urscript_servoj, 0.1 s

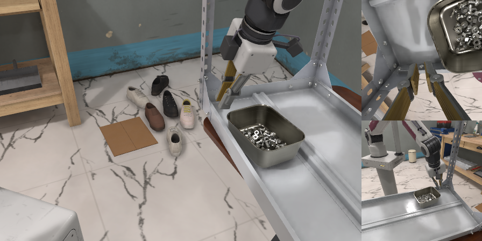R joints -64 58 68 -155 -55 15, 220 632 808, -30 18 -94, 51 -80 -31, 13. Camera 351 -5 1194, -28 77 -57, 94 35 0
servoj([-1.1180, 1.0078, 1.1900, -2.7049, -0.9624, 0.2639])
rq_move(231)

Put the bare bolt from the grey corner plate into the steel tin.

servoj([-1.1486, 1.1766, 0.9073, -2.7901, -1.1789, 0.4004])
rq_move(232)
